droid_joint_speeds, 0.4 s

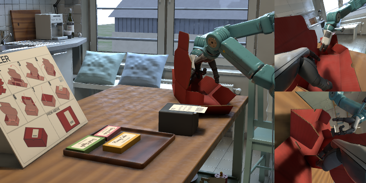R joints 77 48 -83 107 66 -39 -35, 539 -117 904, 52 -2 -85, 4 100 1, 0, tips 11 39 123, 21 49 125, 2 51 123. L joints 52 20 -30 99 69 -88 2, 484 52 964, -27 -26 -93, -61 79 -4, 54, tips 15 1 124, 15 -94 126, 6 -43 74. Torso joints 285. Base. Camera 873 1628 1253, -6 -98 -21, -100 7 0

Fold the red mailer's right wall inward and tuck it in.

[0.00, 0.00, 0.00, 0.00, 0.00, 0.00, 0.00, 1.00, 0.000, 0.000, 0.000, 0.000, 0.000, 0.000, 0.000, 0.000, 0.000, -0.24, 0.10, 0.35, 0.05, 0.26, 0.08, 0.32, 0.43, 0.000, 0.000, 0.000, 0.000, 0.000, 0.000, 0.000, 0.000, 0.000, 0.000, 0.000, 0.000, 0.000]
